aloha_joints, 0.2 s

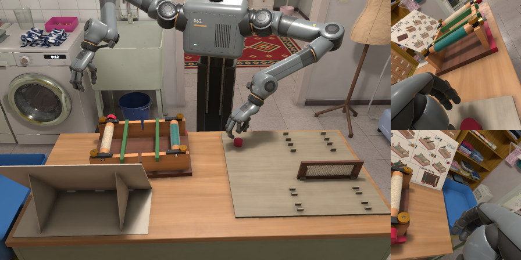R joints 52 121 -68 130 66 -44 67, 498 -448 220, 0 0 -100, 93 -36 0, 49, tips 17 14 123, 27 79 125, 6 80 125, -13 41 66. L joints 45 86 -71 132 54 -33 25, 483 179 74, 2 1 -100, -70 72 0, 53, tips 16 -12 123, 27 -81 125, 6 -82 125, -13 -41 66. Torso joints 705. Base. Camera 1520 219 839, -79 -16 -60, -21 98 1
[0.789, 1.503, -1.245, 2.302, 0.943, -0.574, 0.440, 0.55, 0.016, -0.012, 0.123, 0.027, -0.081, 0.125, 0.006, -0.082, 0.125, -0.013, -0.041, 0.066, 0.910, 2.108, -1.181, 2.275, 1.155, -0.764, 1.165, 0.51, 0.017, 0.014, 0.123, 0.027, 0.079, 0.125, 0.006, 0.080, 0.125, -0.013, 0.041, 0.066, 0.705, 0.000, 0.000, 0.000]

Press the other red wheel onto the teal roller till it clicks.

[0.775, 1.493, -1.256, 2.275, 0.958, -0.551, 0.419, 0.55, 0.016, -0.012, 0.123, 0.027, -0.082, 0.125, 0.006, -0.082, 0.124, -0.013, -0.041, 0.066, 0.911, 2.109, -1.181, 2.276, 1.155, -0.763, 1.165, 0.51, 0.017, 0.014, 0.123, 0.027, 0.080, 0.125, 0.006, 0.080, 0.125, -0.013, 0.041, 0.066, 0.705, 0.000, 0.000, 0.000]
